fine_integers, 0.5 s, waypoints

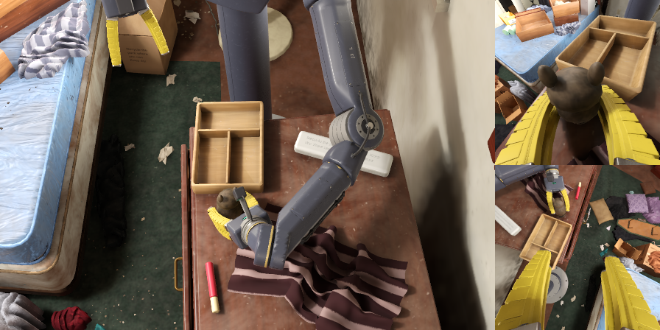R 465 1 1239, 40 37 -84, 68 -74 0, 86. L 600 267 952, -41 -72 -57, -87 50 0, 60. Camera 1120 672 2255, -43 -27 -86, -45 89 -6
46530,148,123926,-26394,-10266,-7781,8589,60030,26741,95238,11218,-19326,5882,6019

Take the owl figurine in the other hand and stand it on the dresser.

46537,142,123919,-26378,-10261,-7843,8552,60039,26736,95150,11184,-19353,5861,8179
